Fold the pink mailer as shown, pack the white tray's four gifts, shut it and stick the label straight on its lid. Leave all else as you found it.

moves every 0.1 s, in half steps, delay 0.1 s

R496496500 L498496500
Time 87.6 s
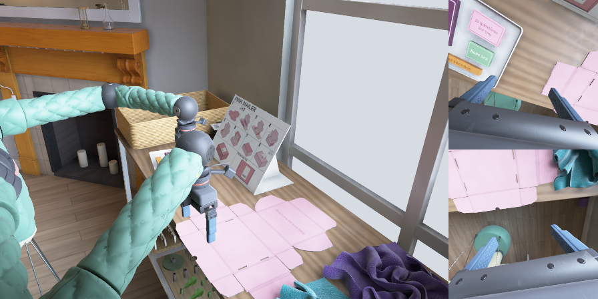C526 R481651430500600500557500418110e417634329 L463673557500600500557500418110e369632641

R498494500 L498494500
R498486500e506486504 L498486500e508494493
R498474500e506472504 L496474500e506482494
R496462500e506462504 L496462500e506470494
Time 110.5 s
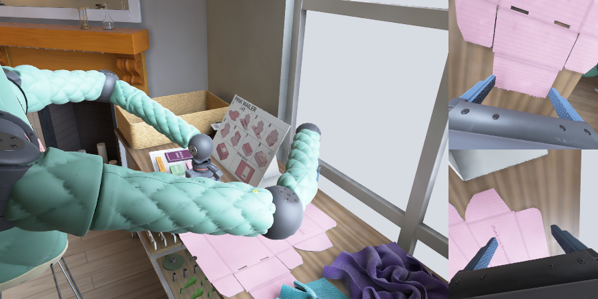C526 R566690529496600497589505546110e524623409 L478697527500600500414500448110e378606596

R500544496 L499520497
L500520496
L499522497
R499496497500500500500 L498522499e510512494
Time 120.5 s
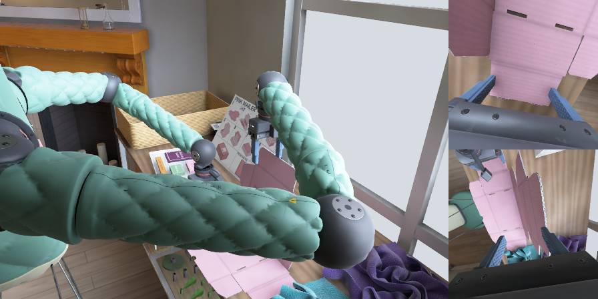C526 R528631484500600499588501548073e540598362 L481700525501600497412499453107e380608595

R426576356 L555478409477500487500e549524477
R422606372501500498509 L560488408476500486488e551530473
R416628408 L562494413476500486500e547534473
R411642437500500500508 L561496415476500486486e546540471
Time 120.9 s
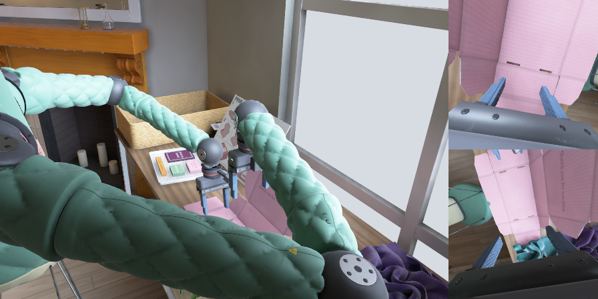C526 R513647457502600501588498548091e536605337 L492695507510598482412500453071e388611592

R412646465 L562508418474500485500e545548465
R419644485501500498508 L561526419471500486500e539558462
R428642506 L545532443479500488500
R442632525501500498503e481574542 L518528476
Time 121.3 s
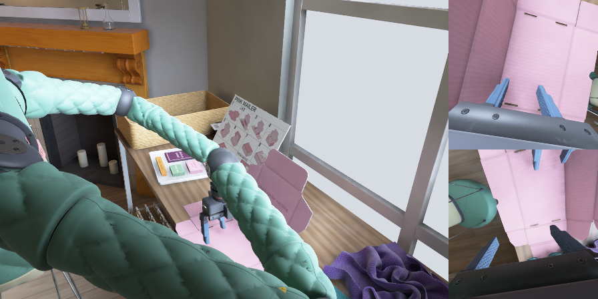C526 R496677451503600501588497548107e530620329 L506698490518592464412499453057e396620585

R455612537 L502522497
R468584533 L497520501498500499500
R479552521 L497514501
R491522509
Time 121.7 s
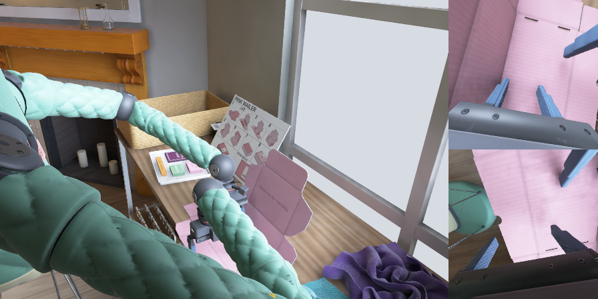C526 R488698457503600501588497547110e526633337 L507701488520590462412500453057e398624583

R501502503
hold
hold
hold
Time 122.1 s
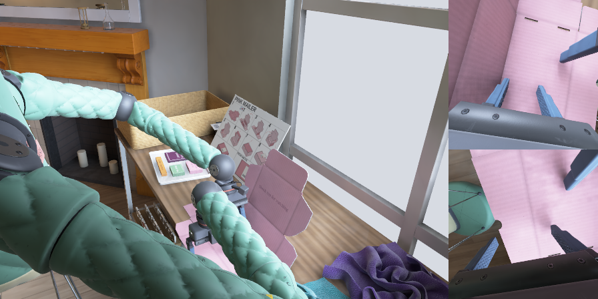C526 R488700457503600501588497548110e526635338 L507701488520590462412500453057e398625583

hold
R498498503
hold
hold
hold
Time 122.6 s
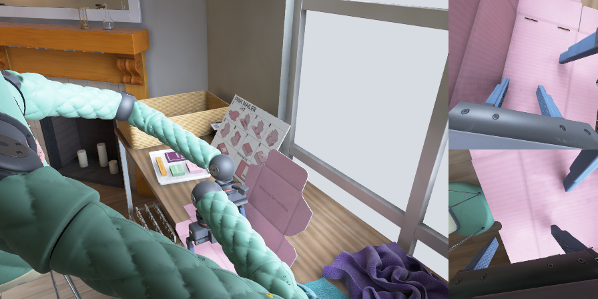C526 R488700458503600501588497547110e526635339 L507701488520590462412500453057e397625583

R502506501 L497520501
R505514503 L497526501
R509512505
R512504507 L497528501
R510494506
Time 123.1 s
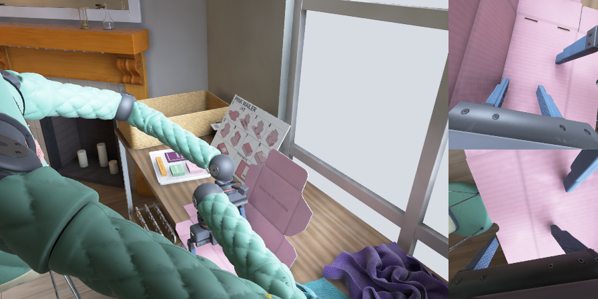C526 R489702459503600501588497548110e525636339 L507701488521590462412500453057e397625583

R507490504
hold
R505496503
R498498499
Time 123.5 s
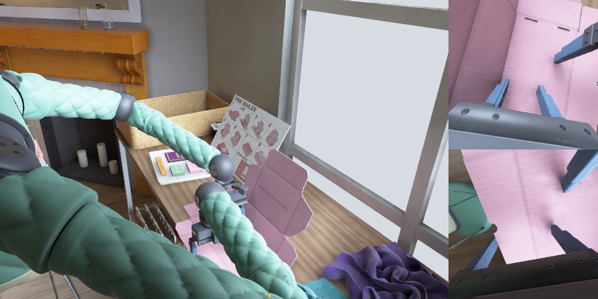C526 R489702459502600501588498548110e526635339 L507701488521590462412500453057e397625583

R492500498
R490504497
R497508498
R506506501
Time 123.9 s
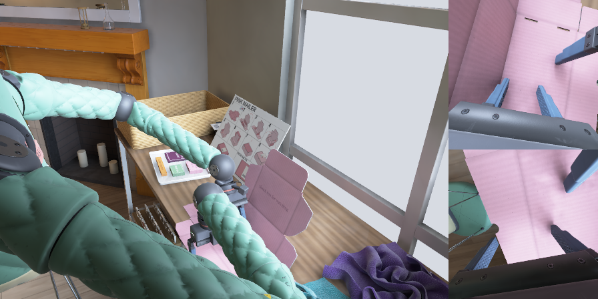C526 R488702459503600501588497548110e525636339 L507701488521590462412500453057e397625583

R512500507
R510498506
R507494504
R507490504
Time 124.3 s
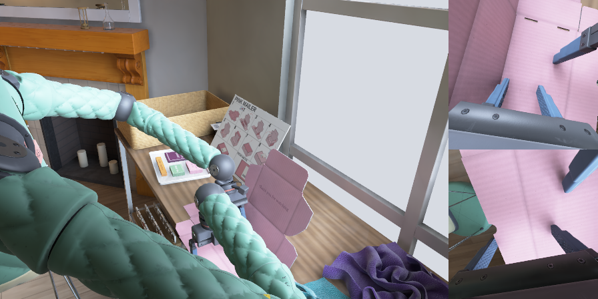C526 R489703459503600501588497548110e525636339 L507701489521590462412500452057e397625583

R507486504
R507482504
R507478504
R507476504
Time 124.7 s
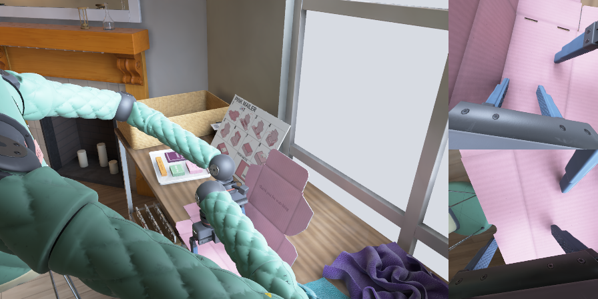C526 R490700459502600501588498548110e526635339 L507701489521590462412500452057e397625583

R509476505
R510476508
R511474509
R513474510
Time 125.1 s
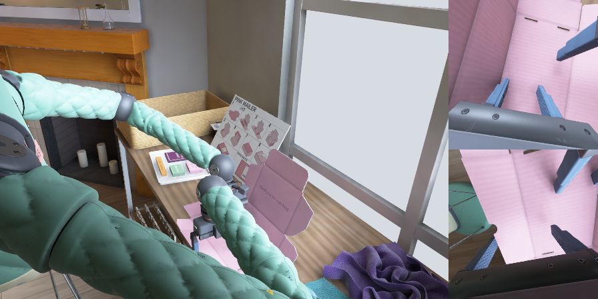C526 R491696460502600501588498548110e527634340 L507701489521590462412500452057e397625583

R516474509501502498490
R521470512
R527470513501502498464e511478509
R527476508
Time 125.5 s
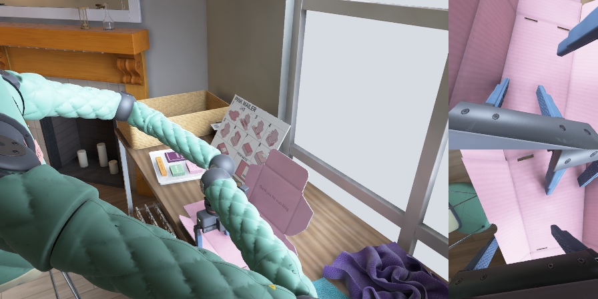C526 R493691461502600500588498548099e528631341 L508701489521590462412500452057e397625583

R523484504501500498460
R519492499500500500500
R522494501499500502486
R531500506
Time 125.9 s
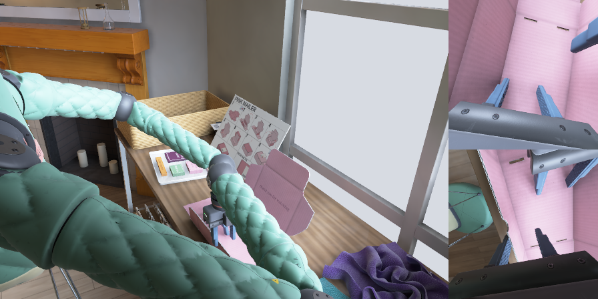C526 R498689462501600500588499548041e529628341 L508701489521590462412500452057e397625583

R538506514499500502500
R539514517
R537520516
R529520514
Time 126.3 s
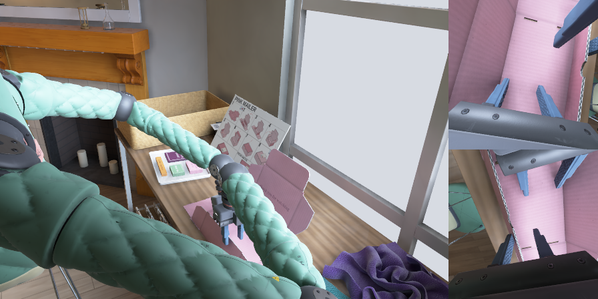C526 R505691465500600499588501548041e530628342 L508701489521590462412500452057e397625583

R522518510
R511510504
R506504501
hold
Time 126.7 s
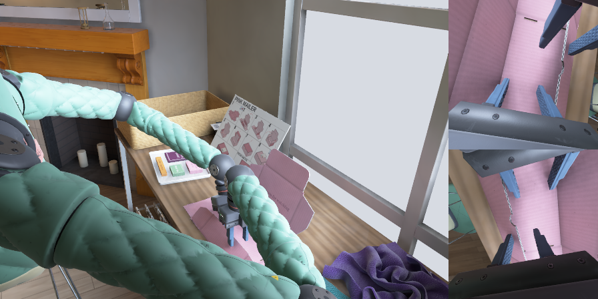C526 R508693467499600499588501548042e530629343 L508701489521590462412500452057e397625583

hold
hold
hold
hold
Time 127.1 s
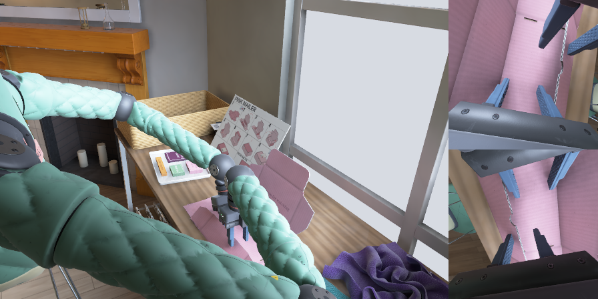C526 R508693467499600499588501548042e530629343 L508701489521590462412500452057e397625583

R476482485
R451466468501498498515
R440472451504498500500
R449494440508500502530
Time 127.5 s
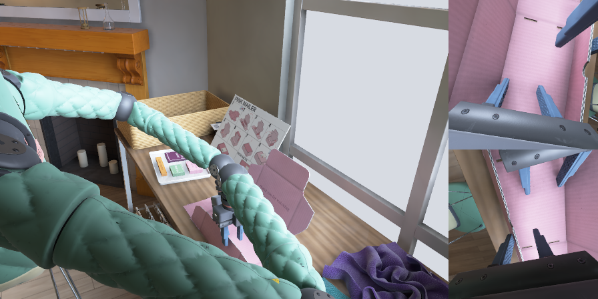C526 R502689463500600500587500548042e529628341 L508701489521590462412500452057e397625583

R470510426515500506500e476496402
R496518425524498511505e467488379
R519516424531498510500e457480359
R532512426534498509503e450474360
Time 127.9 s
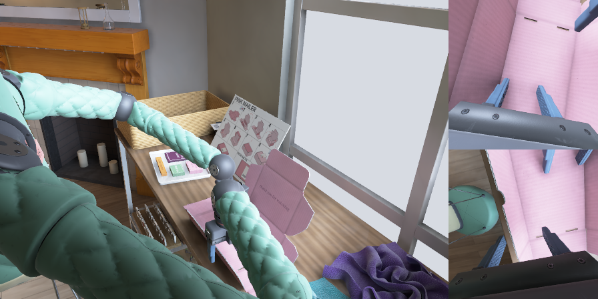C526 R498692448495599513587499549075e525627322 L508701489521590462412500452057e397625583

R541508431535498508500e447466368
R542508436533498507500e448462384
R552510460528500504500
R561510493519500503500
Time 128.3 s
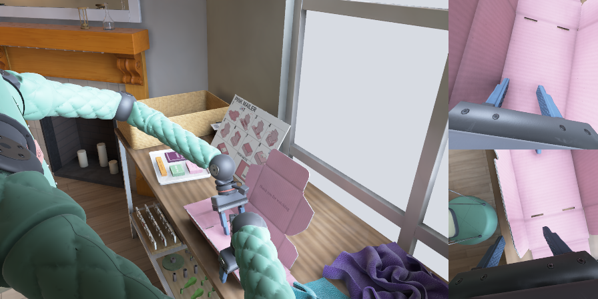C526 R507694434489593535587492549078e514620294 L508701489521590462412500452057e397625583

R566510521
R565504539
R560498552
R552492559
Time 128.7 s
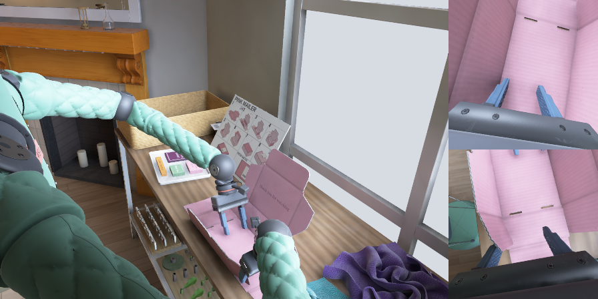C526 R521696439487590541587490548079e514619293 L508701489521590462412500452057e397625583

R530488565
R508486573e531518568
R478488572
R461492563501500498500
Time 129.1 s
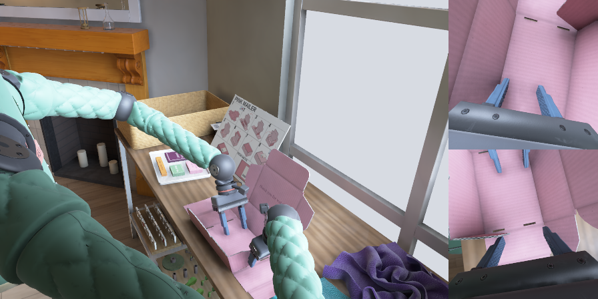C526 R526694453488590541587490548078e519623305 L508701489521590462412500452057e397625583

R468496537
R485496515
hold
hold
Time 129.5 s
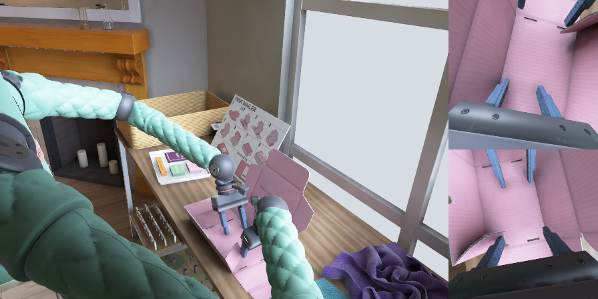C526 R521693459488590541587490548078e522626312 L508701489521590462412500452057e397625583

hold
hold
R497500501
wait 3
R518498460502496505512
R537494420503492511527
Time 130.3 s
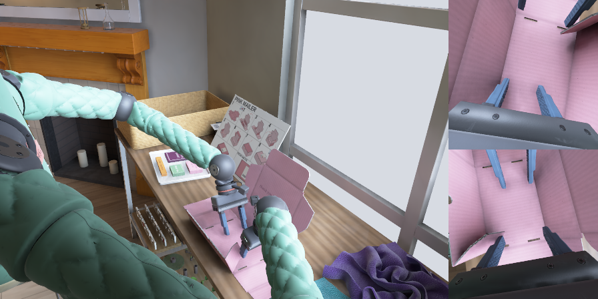C526 R521693459488590541587490548078e522626312 L508701489521590462412500452057e397625583

R549484399506488510500
R549478404510484508531
R555476430512480502500
R561480465512480500500e497482485
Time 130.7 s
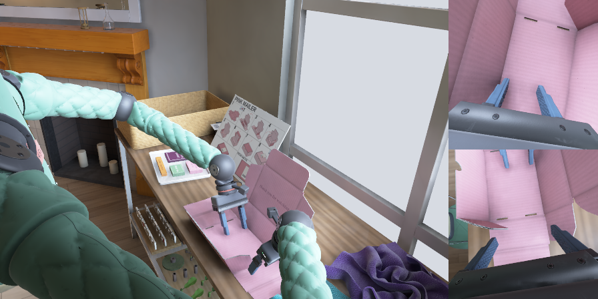C526 R530691441479588543583493555110e516619296 L508701489521590462412500452057e397625583

R574488507508486498500e517500528
R572500540e530514558
R529528555e524534564
R483546548e513538551
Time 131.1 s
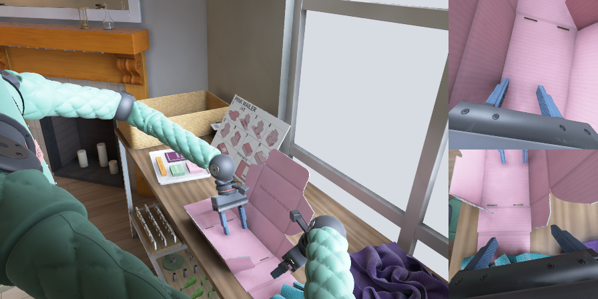C526 R544689441474585546577489563110e518618298 L508701489521590462412500452057e397625583

R447540517
R439518487498502499486
R433504477496506503500
R433498486493510505473
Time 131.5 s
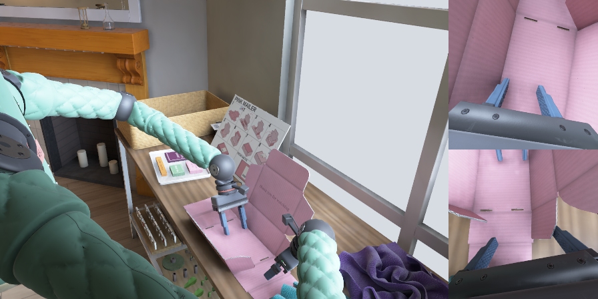C526 R537697445475585546578489562110e518622301 L508701489521590462412500452057e397625583

R442492502489518508500
R455488516486524508497
R460488535485520506500
R463492550487510499504e527514558
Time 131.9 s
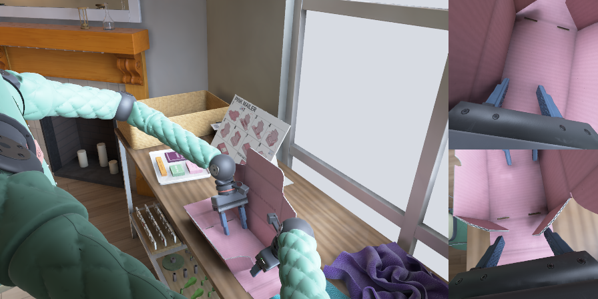C526 R526696444476587543585497553080e517622299 L508701489521590462412500452057e397625583

R466498561490504497500e528518566
R466504561495500497515
R466514561498500499500
R467524559500500500497
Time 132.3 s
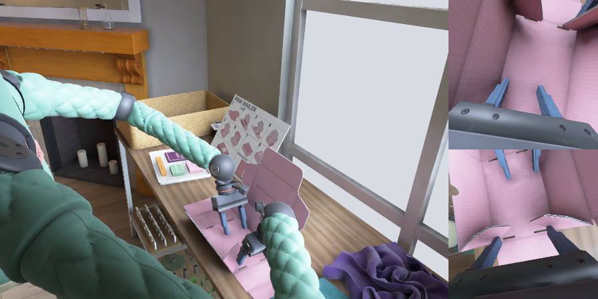C526 R519695455479590538588500548096e521625310 L508701489521590462412500452057e397625583

R473526549
R478524536502500501497
R488520518
R493520508
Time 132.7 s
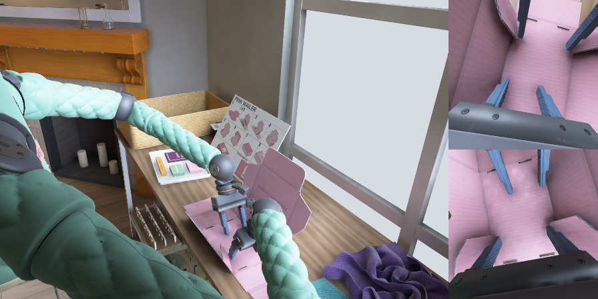C526 R513700465479590538588500548092e522631319 L508701489521590462412500452057e397625583

R497520501
R497526501
hold
hold
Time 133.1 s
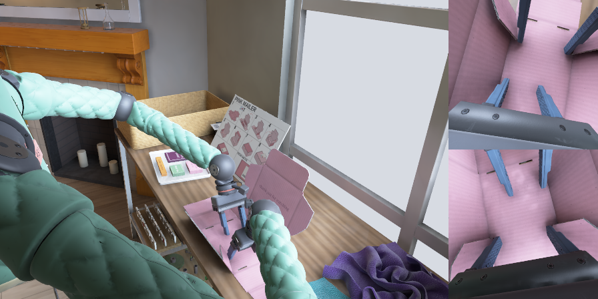C526 R513701465479590538588500548092e522632320 L508701489521590462412500452057e398625583

L495510497
L489492503502502501506
L466474529504502497500
L441460561503500495511
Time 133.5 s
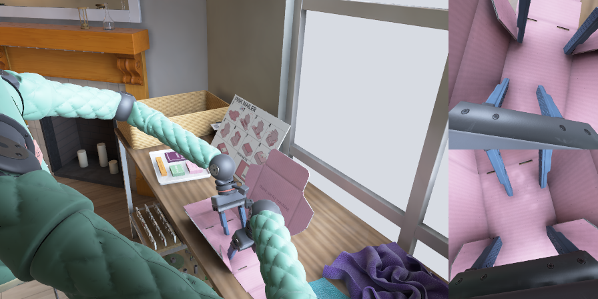C526 R513701465479590539588500548092e522632320 L507701489520590462412500453058e397625583

R496528503 L424462579504498493500e407462549
L419474581504500493506e403464542
L416486577504500493500e396468539
L415496572503500495505
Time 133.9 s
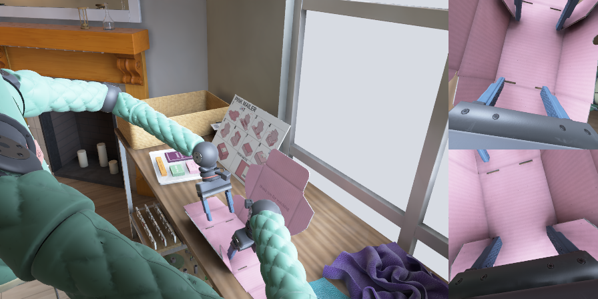C526 R513701465479590539588500548092e522632320 L493694503525590465412506452075e379617593

L409500561503500495500
L404498541503500495500
L413498493
L430502452
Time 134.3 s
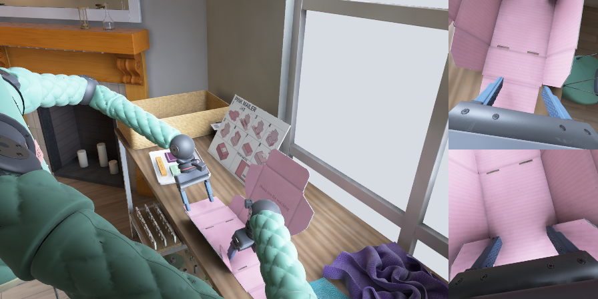C526 R513701465479590538588500548092e522632320 L474694515529590467413510452080e355612598

L487506440e527518492
L543508455e569522488
L576508487e575516489
L578508516
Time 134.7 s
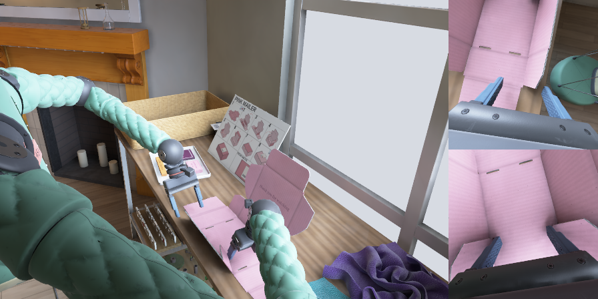C526 R513701465479590538588500548092e522632320 L470695506529590467413511452080e357615597

L580500529
L581494520
L578488495
L571486471
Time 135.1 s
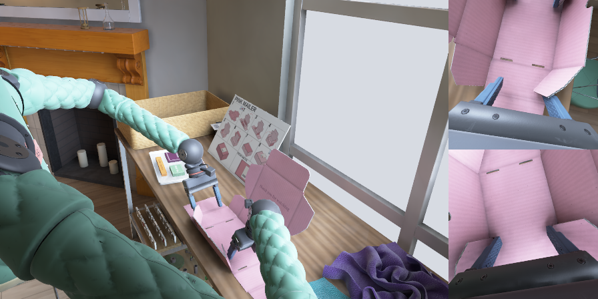C526 R513701465479590538588500548092e522632320 L487696510528590467413510453080e369616595

L553488445e574512477
L533490432e568512476
L515494449
hold
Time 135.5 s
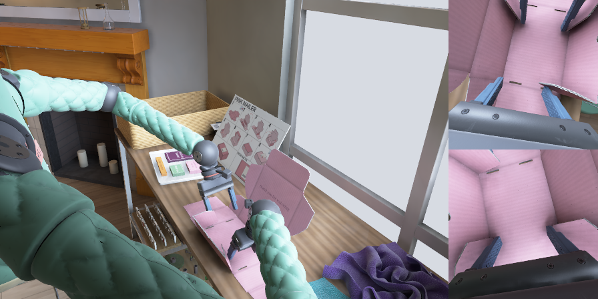C526 R513701465479590538588500548092e522632320 L498694501528590467413510453080e383618591

hold
hold
hold
L477498538495502502510
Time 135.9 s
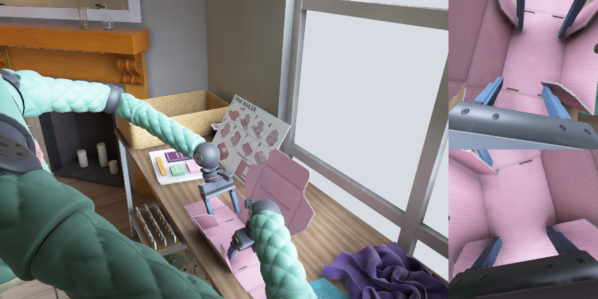C526 R513701465479590538588500548092e522632320 L499693498529590467413511452080e385619590

L456494576489508503525
L441486598488512500500
L446480593489516496527
L469478588491520491500
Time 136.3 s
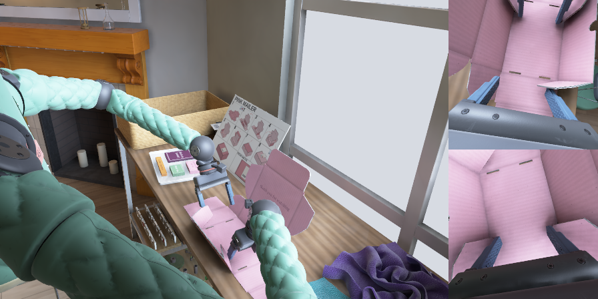C526 R513701465479590539588500548092e522632320 L492692510526588461410507456104e372616595

L504480575494522490500e472482510
L548488558497516494500e522494498
L574500539e557508488
L562528495e563526482
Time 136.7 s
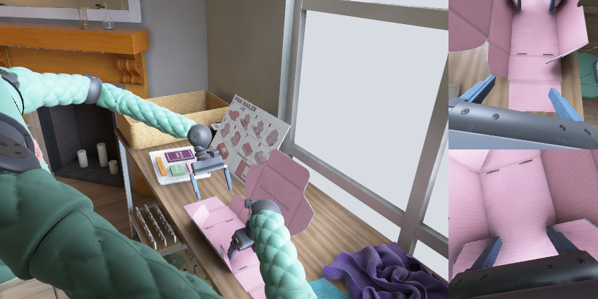C526 R513701465479590538588500548092e522632320 L491689527525585454406511468110e364612597

L529548459e550534480
L483542445e513526489
L450518449500498500480e484510500
L439502453502488505500
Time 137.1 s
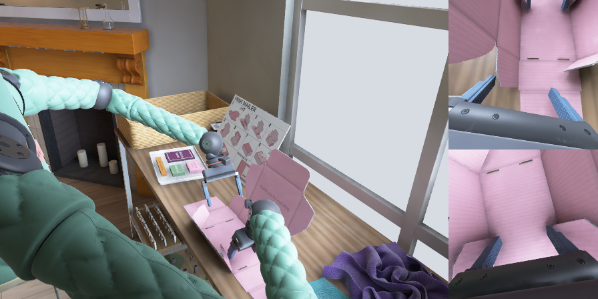C526 R513701465479590538588500548092e522632320 L498696522525585453406510469110e372617594

L450494442500480512470
L480488434502476517500
L507488430505478519504
L525494429507486513500
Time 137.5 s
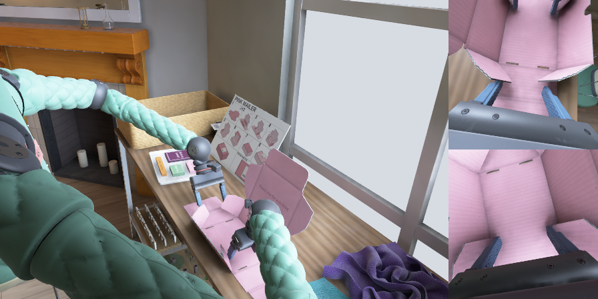C526 R513701465479590538588500548092e522632320 L489696510524587457410504457080e370617595

L533502432506496506512
L536514431e577522469
L529518443502500501500e563518473
L495498509504496505500
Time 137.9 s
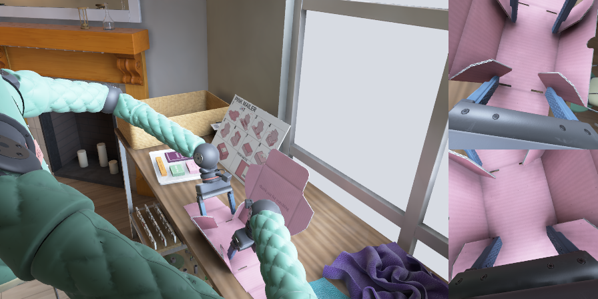C526 R513701465479590538588500548092e522632320 L496696496521590462412500452095e385620590

L456474579510490510505
L439466615514474517500
R495528504498498499500 L441474607512456523503e440456530
L452484590509442525500
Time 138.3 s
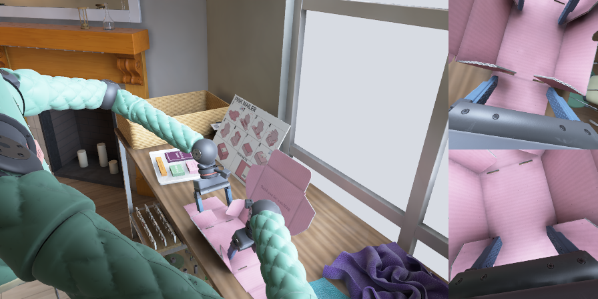C526 R513701465479590539588500548092e522632320 L490694506518593469417498444100e379615593

L463492571507438524500
L473502549508436523500
L480506532508436518504
L485512519507434516500
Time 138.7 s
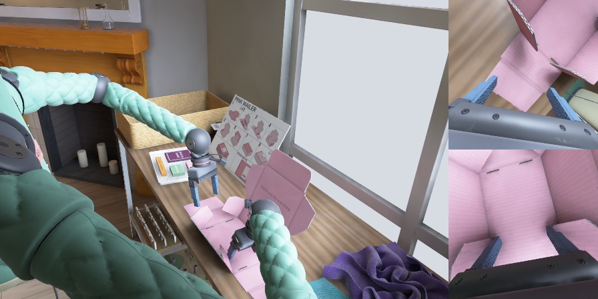C526 R513701465479590538588500548092e522632320 L482692522512597481449490415103e371610596

L490514510506434515500e512510495
L492516502504434514500
L496516500505434512500
L495518497505434512500
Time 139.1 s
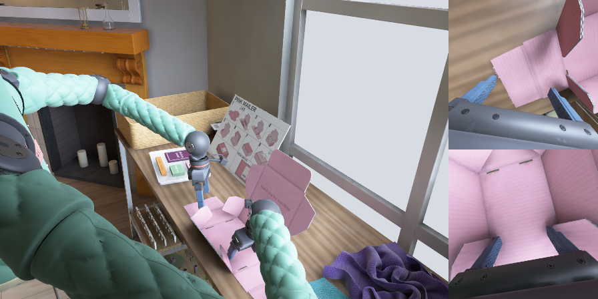C526 R513701465479590538588500548092e522632320 L479695525508599490495490401107e371612596

L496516495505438512500
L495516497504446509500e519518490
L497510498503460506500
L498504499503478504500
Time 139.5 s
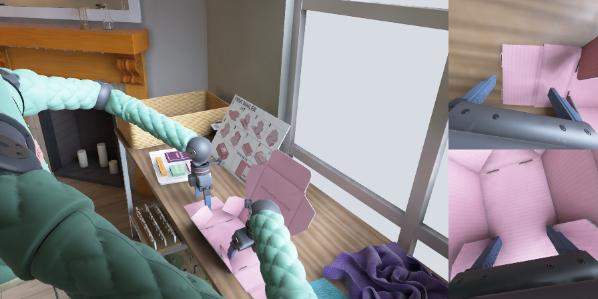C526 R513701465479590538588500548092e522632320 L478699524503600496539495408107e374617594

L498500499501492503500
hold
hold
hold
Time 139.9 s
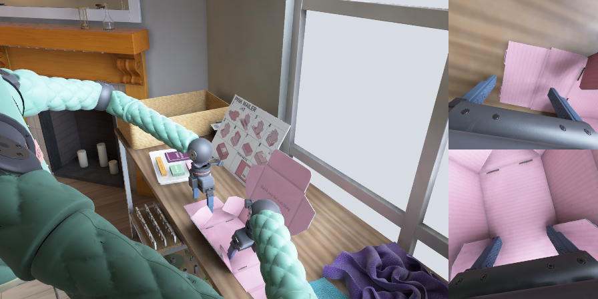C526 R513701465479590538588500548092e522632320 L478699524501600497548497412107e375617593

hold
L498498499
hold
L498498499
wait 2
L501510494
L504520489
L506518485
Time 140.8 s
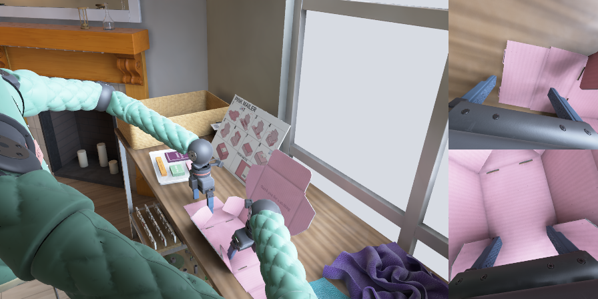C526 R513701465479590538588500548092e522632320 L478701523501600497548497412107e375618593

L508504486
L506492490
L503486495
L500484496
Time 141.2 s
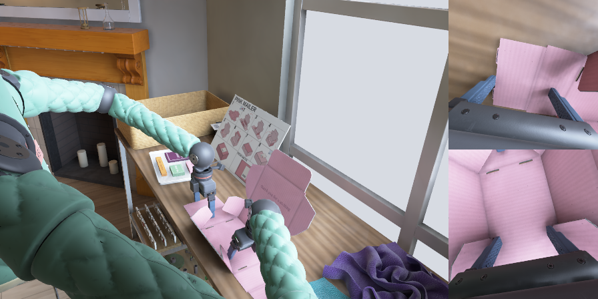C526 R513701465479590538588500548092e522632320 L479702521501600497548497413109e377620592

L500486496
hold
L502500497
L498504503
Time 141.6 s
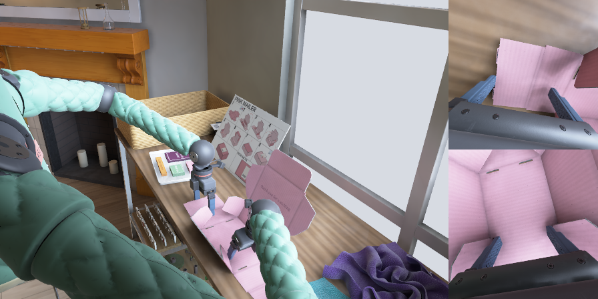C526 R513701465479590538588500548092e522632320 L479700521501600497548497412109e377619592

L495506509
L495510509
L497514501498500499500
L501508494497500498500
